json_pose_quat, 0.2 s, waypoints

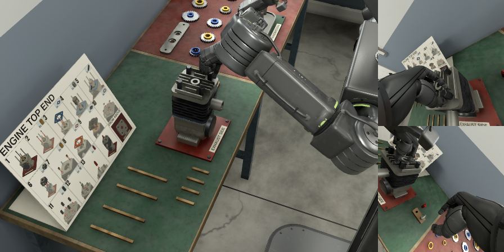R 455 -289 1072, 0 0 -100, 97 26 0, 15, tips 13 20 104, 13 58 105, 5 37 62, -8 34 55, -18 33 50. L 501 -82 1042, 2 3 -100, -90 -44 -3, 5, tips 3 -26 105, 22 -49 106, 6 -38 58, -8 -34 53, -18 -35 47. Base. Camera 150 930 1954, 26 -63 -73, -92 -38 1
{"right": {"position": [0.455, -0.289, 1.072], "rotation": [0.001, -0.609, -0.793, -0.001], "gripper": 0.015, "thumb": [0.013, 0.020, 0.104], "index": [0.013, 0.058, 0.105], "middle": [0.005, 0.037, 0.062], "ring": [-0.008, 0.034, 0.055], "little": [-0.018, 0.033, 0.050]}, "left": {"position": [0.501, -0.082, 1.042], "rotation": [0.018, -0.848, 0.530, -0.003], "gripper": 0.005, "thumb": [0.003, -0.026, 0.105], "index": [0.022, -0.049, 0.106], "middle": [0.006, -0.038, 0.058], "ring": [-0.008, -0.034, 0.053], "little": [-0.018, -0.035, 0.047]}, "base": [0.000, 0.000, 0.000]}

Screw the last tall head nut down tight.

{"right": {"position": [0.454, -0.289, 1.072], "gripper": 0.014, "thumb": [0.012, 0.020, 0.104], "index": [0.012, 0.058, 0.105]}, "left": {"position": [0.500, -0.082, 1.042], "gripper": 0.011, "thumb": [0.014, -0.022, 0.105], "index": [0.013, -0.052, 0.106], "middle": [0.006, -0.038, 0.057]}}
